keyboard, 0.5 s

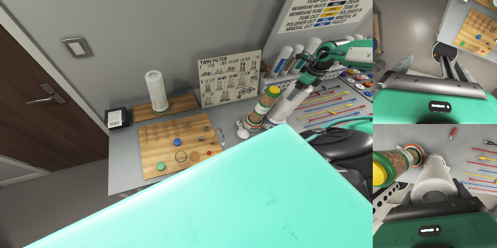R 531 492 500, 0 100 -1, 81 0 58, 88. L -420 201 118, 0 100 0, 90 0 43, 110. Base. Head -25 57. Camera 750, 0 84 55, 100 0 0

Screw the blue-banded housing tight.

R> e9 x10
